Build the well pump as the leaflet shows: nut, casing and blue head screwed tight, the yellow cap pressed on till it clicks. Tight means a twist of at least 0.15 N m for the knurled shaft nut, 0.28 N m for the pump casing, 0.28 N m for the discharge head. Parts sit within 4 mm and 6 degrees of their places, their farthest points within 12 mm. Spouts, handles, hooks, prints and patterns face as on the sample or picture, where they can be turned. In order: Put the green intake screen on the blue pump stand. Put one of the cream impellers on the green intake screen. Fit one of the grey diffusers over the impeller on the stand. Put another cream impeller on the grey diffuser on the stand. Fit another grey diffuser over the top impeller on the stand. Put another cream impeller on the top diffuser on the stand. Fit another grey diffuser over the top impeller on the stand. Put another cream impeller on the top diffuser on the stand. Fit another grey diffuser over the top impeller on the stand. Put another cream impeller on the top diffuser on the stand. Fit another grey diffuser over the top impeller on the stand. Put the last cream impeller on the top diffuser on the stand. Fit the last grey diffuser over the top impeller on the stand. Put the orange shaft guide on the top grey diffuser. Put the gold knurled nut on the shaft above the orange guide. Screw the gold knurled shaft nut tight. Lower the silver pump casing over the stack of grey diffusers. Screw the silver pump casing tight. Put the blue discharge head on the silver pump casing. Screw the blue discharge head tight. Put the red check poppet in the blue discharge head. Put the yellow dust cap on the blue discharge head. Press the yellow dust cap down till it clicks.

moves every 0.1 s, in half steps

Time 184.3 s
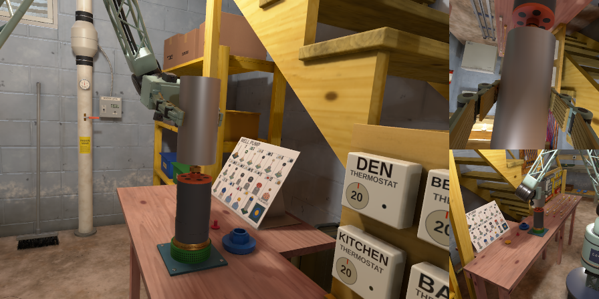C508 R482505419556527422581500559093e409393412

R497534499
R500542500497500499500
R498536501
R500528500
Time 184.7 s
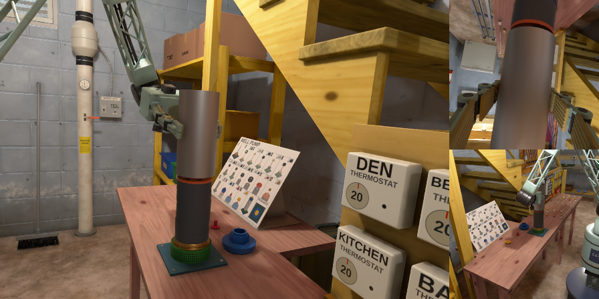C508 R482512419557525422581500559093e411397418

R498518501
R498508501
hold
hold
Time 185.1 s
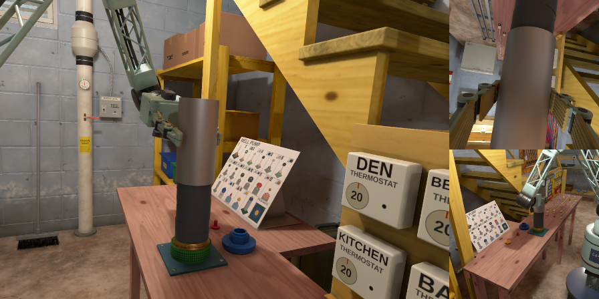C508 R482517419557526422581500559093e411399420

hold
hold
R500518500
R500544500
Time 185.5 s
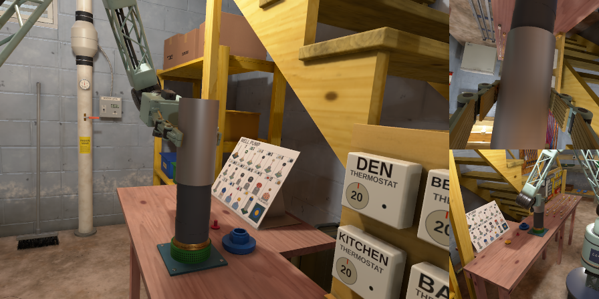C508 R482518419556527422581500559093e412399421

R500568500
R498578501497500499500
R498584501
R498582501
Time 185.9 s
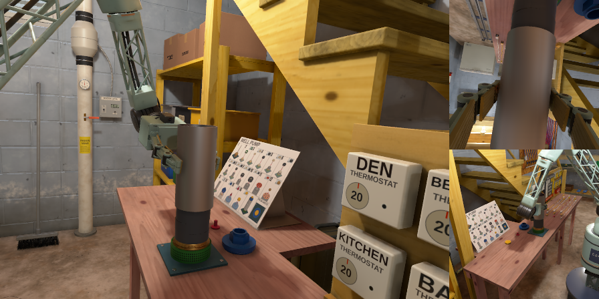C508 R482535419557524422581500559093e416409433

R498578501
R500572500
R498554501
R498534501
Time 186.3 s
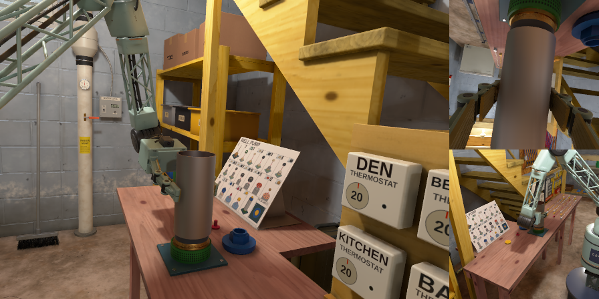C508 R482550419557525422581500559093e419420444

R498520501
R500516500
hold
hold
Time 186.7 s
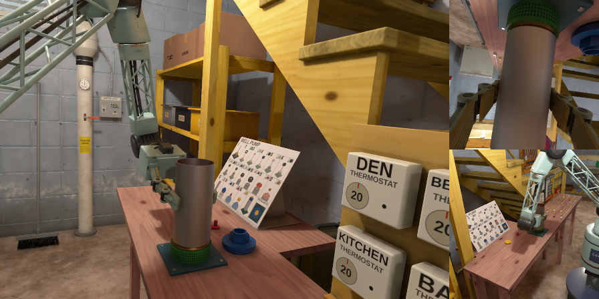C508 R482555419557525422581500559093e420423447

R500504500501500502520
R500502500
hold
hold
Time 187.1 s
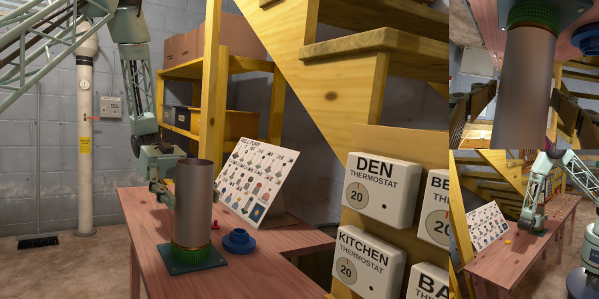C508 R482555419557526422581500559113e420423446

hold
hold
R500496500503500501500
R500486500511500508500
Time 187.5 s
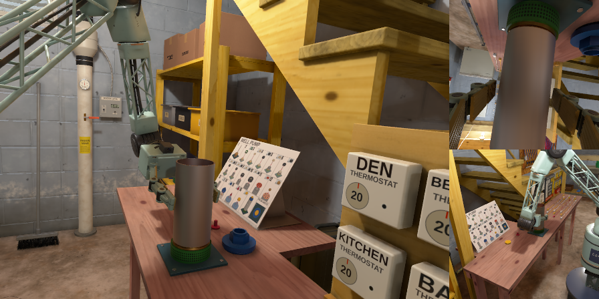C508 R482555419557527422581500559113e420422446

R500474500522500515500
R501468497529498521500
R500466500533498523500
R499466498533498523500
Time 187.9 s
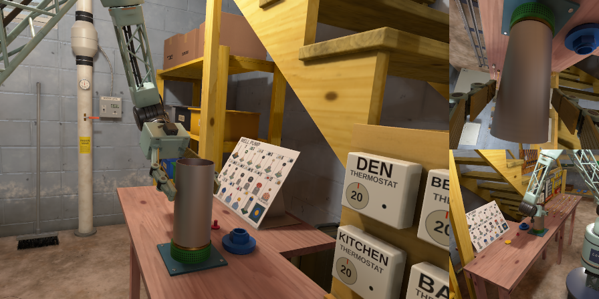C508 R482549419553547429580500560113e417405427

R500464500534498525500
R502464499535498527500
R501464497536498529500
R501464497537494530500
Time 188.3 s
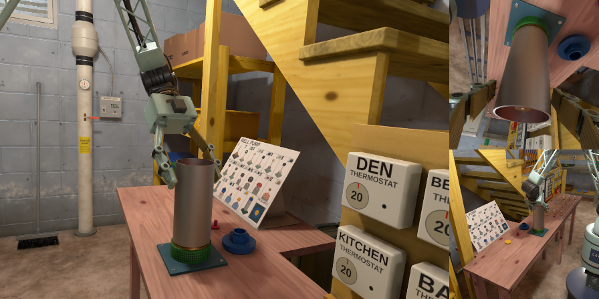C508 R482542419542571444579501561113e414389401

R501464497539492531500
R501468497539490531500
R502476499539486534500
R502482499536484533500
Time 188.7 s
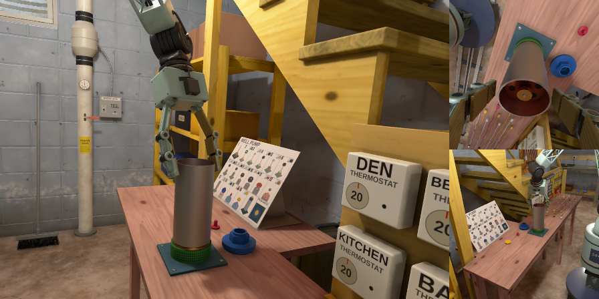C508 R482535419524593472573501568113e410378374

R502486499533480532500
R502492499529478530500
R502496499523472526500
R502500499519468524500
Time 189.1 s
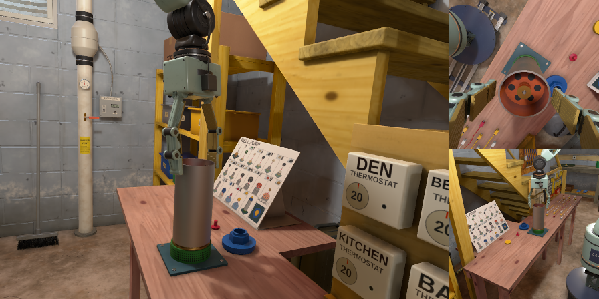C508 R482533418507600493559501580113e409375361

R500500500514456518500
R502500499509446513500
R498500501504438507500
R500502500501436502500
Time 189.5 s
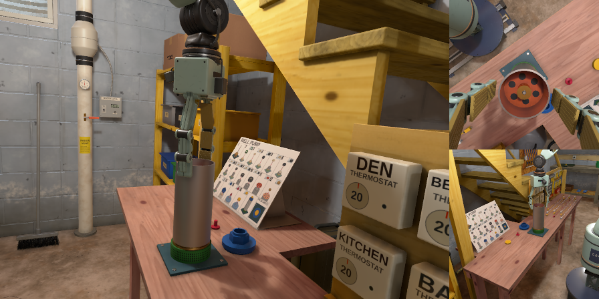C508 R482533418500600500529500596113e411375358

R498500501500436500500
R500500500499436498500
R500500500499438498500
R499500498500442500500
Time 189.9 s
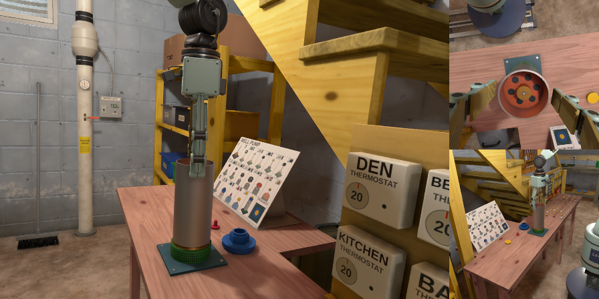C508 R482533418500600500477500597113e411375359

R500500500500456500500
R500502500500470500500
R500500500500484500500
hold
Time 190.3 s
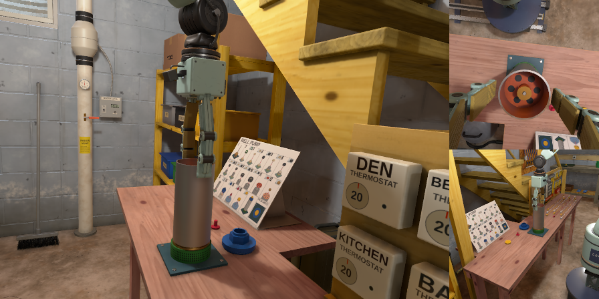C508 R482533418500600500459500591113e411375358

hold
hold
R500500500500500500473
hold
hold
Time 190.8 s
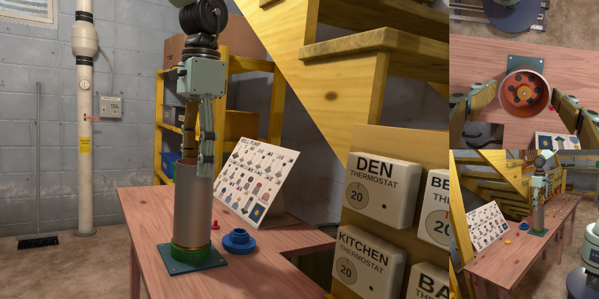C508 R482533418500600500459500591107e411375358

hold
hold
hold
R500502500498514501500
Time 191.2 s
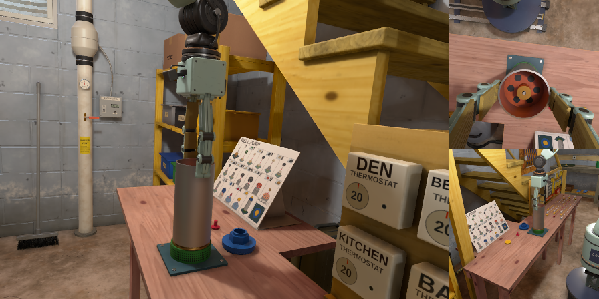C508 R482533418500600500459500591094e411375358

R500502500498544501500
R500502500500572500500
R500502500499582498500
R500502500500582500500
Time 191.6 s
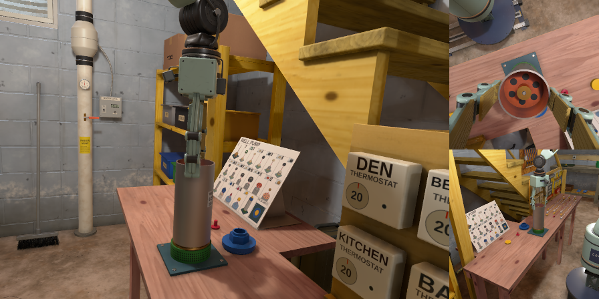C508 R482533418500600500509500600094e411375359

R500502500500582500500
R500502500500582500500
R500502500500582500500
R500502500500582500500
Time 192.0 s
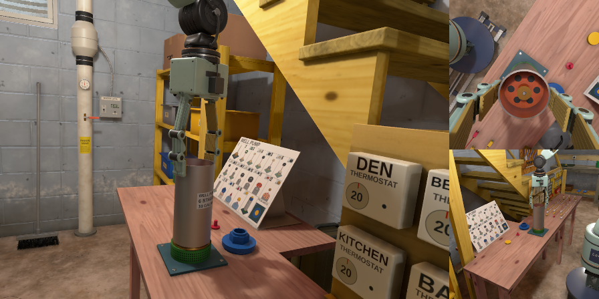C508 R482533418500600500565500576094e411375359

R500502500500582500500
R500502500500582500500
R500502500500582500500
R500502500500582500500
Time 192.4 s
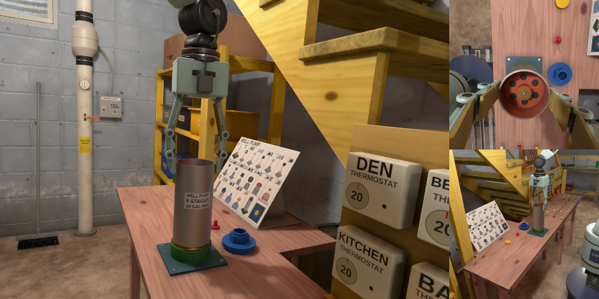C508 R482533418500600500597500524094e411375359

R500502500501582502500
R500502500501582502500
R500502500500582500500
R500502500500582500500
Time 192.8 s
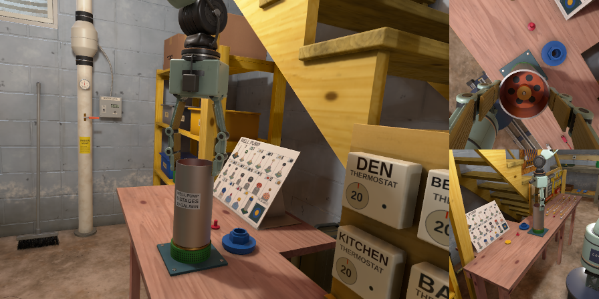C508 R482533418500600500593500464094e411375359

R500502500500582500500
R500502500500582500500
R500502500500582500500
R500502500500582500500
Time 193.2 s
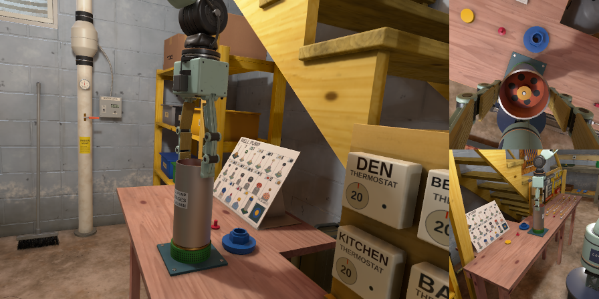C508 R482533418500600500555500417094e412375359

R500502500500582500500
R500502500500582500500
R500502500500582500500
R500502500500582500500
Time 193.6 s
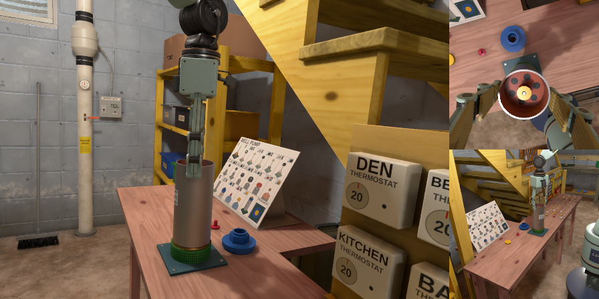C508 R482533418500600500497500400094e412375359

R500502500500582500500
R500502500500582500500
R500502500500582500500
R500502500500582500500
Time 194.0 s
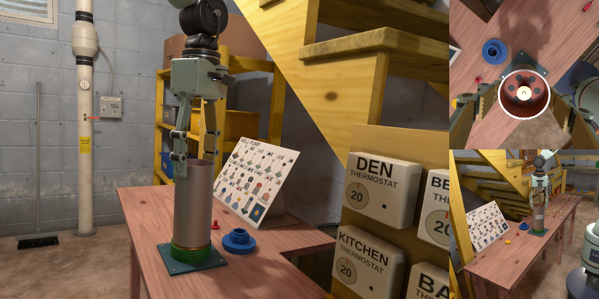C508 R482533419500600500446500416094e412375359

R500502500500582500500
R500502500500582500500
R500502500500582500500
R500502500500582500500
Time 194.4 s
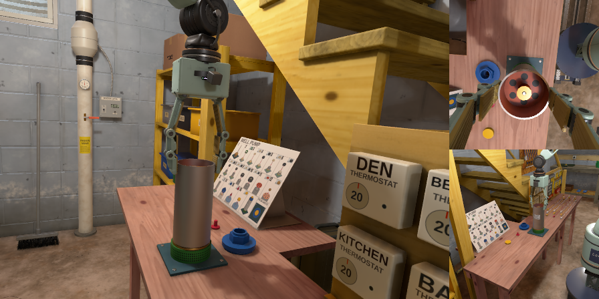C508 R482534419500600500405500469094e412375359

R500502500500580500500
R500502500502582499500
R500502500502582499500
R500502500500582500500
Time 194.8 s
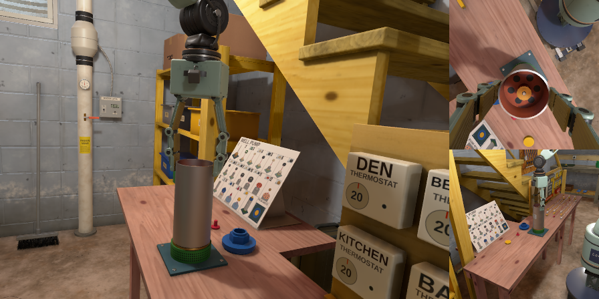C508 R482534419500600500404500530094e412375359

R500502500500582500500
R500502500500564500500
R500502500500530500500
R500502500500506500500
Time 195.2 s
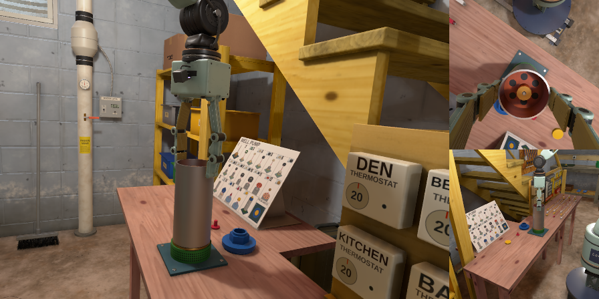C508 R482534419500600500422500562094e412375359

hold
hold
R500502500500488500514
R500500500500472500500
R500500500500448500500
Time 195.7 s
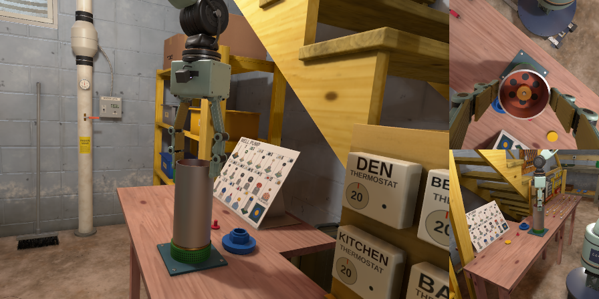C508 R482534418500600500414500551108e412375359

R500500500500428500500
R500500500500416500500
R500500500500414500500
R500500500500416500500
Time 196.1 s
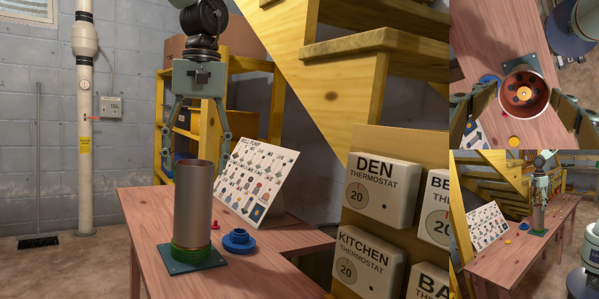C508 R482534418500600500400500493108e412375359

R500500500500416500500
R500500500500416500500
R500500500500416500500
R500500500500418500500
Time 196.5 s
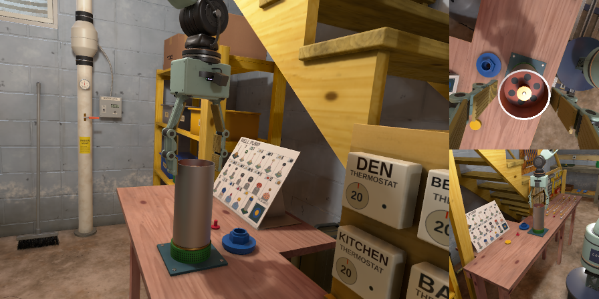C508 R482534418500600500423500437108e412375359

R500500500500416500500
R500500500500416500500
R500500500500416500500
R500500500500416500500
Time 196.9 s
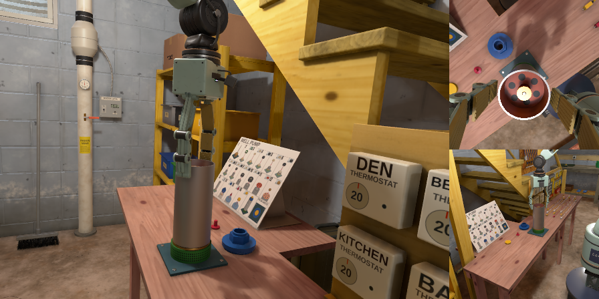C508 R482534418500600500474500404108e412375359

R500500500500416500500
R500500500500418500500
R500500500500416500500
R500500500500416500500
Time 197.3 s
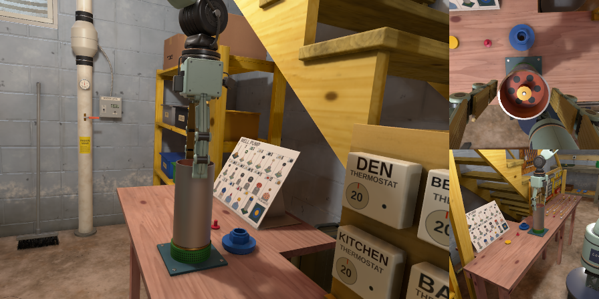C508 R482534418500600500535500406108e412375359

R500500500500416500500
R500500500500418500500
R500500500500416500500
R500500500500416500500
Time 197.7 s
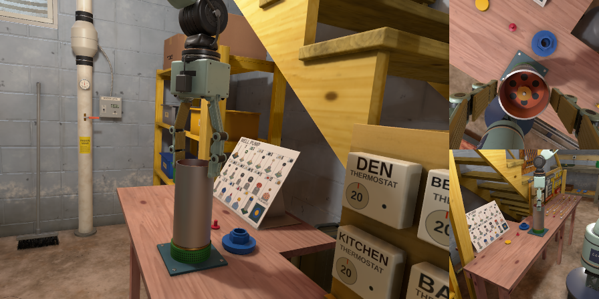C508 R482534419500600500582500443108e412375359

R500500500500416500500
R500500500500416500500
R500500500500416500500
R500500500500418500500
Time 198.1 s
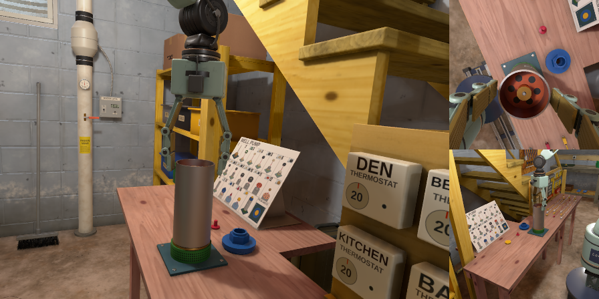C508 R482534419500600500600500502108e412375359

R500500500500418500500
R500500500500416500500
R500500500500416500500
R500500500500416500500
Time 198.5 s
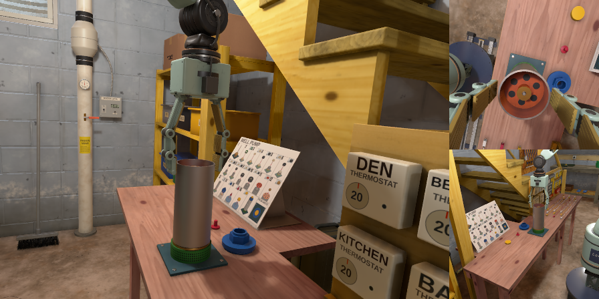C508 R482534419500600500581500559108e412375359

R500500500500416500500
R500500500500416500500
R500500500500416500500
R500500500500416500500
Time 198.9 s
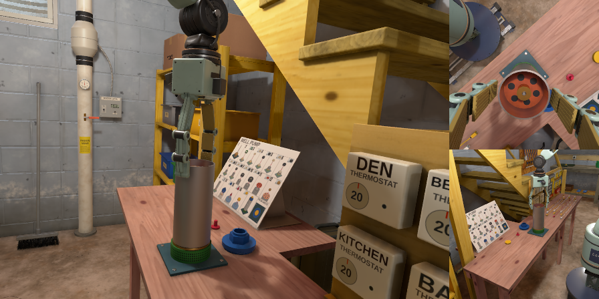C508 R482534419500600500531500595108e412375359

R500500500500416500500
R500500500500416500500
R500500500500418500478
R500500500500432500500
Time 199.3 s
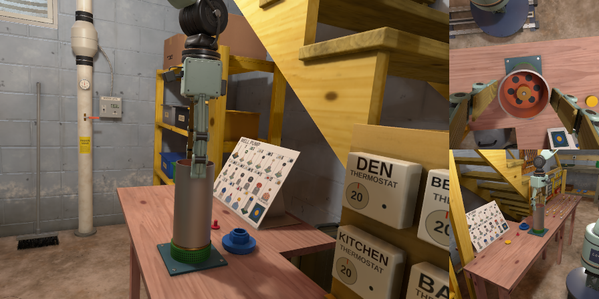C508 R482534419500600500472500596108e412375359

R500500500500452500500
R500500500500496500500
R500500500500546500500
R500500500500576500500
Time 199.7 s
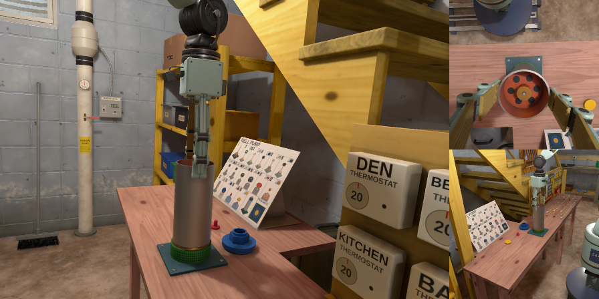C508 R482534418500600500480500598094e412375359

R500500500500584500500
R500502500500584500500
R500502500500582500500
R500502500500582500500
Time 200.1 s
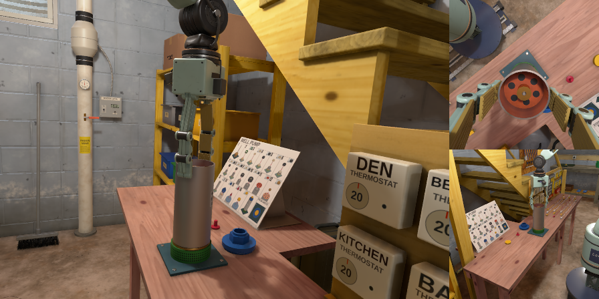C508 R482534418500600500541500591094e412375359

R500502500500582500500
R500500500500582500500
R500500500500582500500
R500500500500582500500
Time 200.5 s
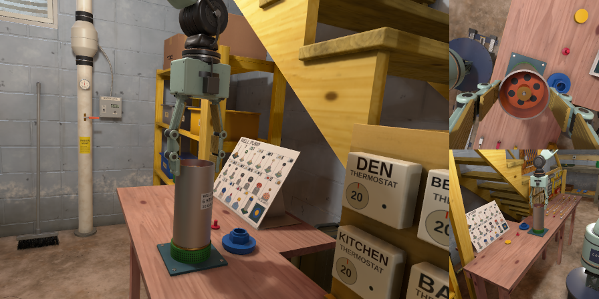C508 R482534419500600500586500550094e412375359

R500500500500582500500
R500500500500582500500
R500500500500582500500
R500500500500584500500
